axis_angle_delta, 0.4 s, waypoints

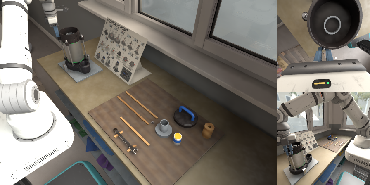R 432 547 238, 0 1 -100, -38 -92 -1, 12. Base. Camera 45 -650 809, 49 55 -68, 74 -67 -1

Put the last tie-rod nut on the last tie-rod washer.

position: -0.1 0.1 0.0; rotation: -0.01 0.01 -1.00 0.5; gripper: 2.7
base: 0.0 0.0 0.0
